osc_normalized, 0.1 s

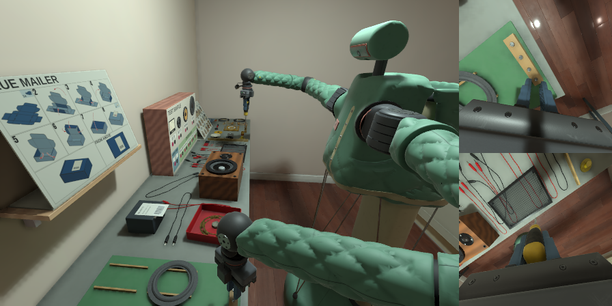R 589 -531 1139, 0 1 -100, -33 -94 -1, 29. L 534 560 868, 0 -1 -100, -75 67 -1, 18. Base. Camera 495 952 1443, 13 -91 -40, -99 -14 1

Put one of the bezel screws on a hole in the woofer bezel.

[0.000, 0.000, 0.000, 0.000, 0.000, 0.000, 0.65, 0.002, 0.005, -0.019, 0.000, 0.000, 0.000, 0.68, 0.000, 0.000, 0.000]
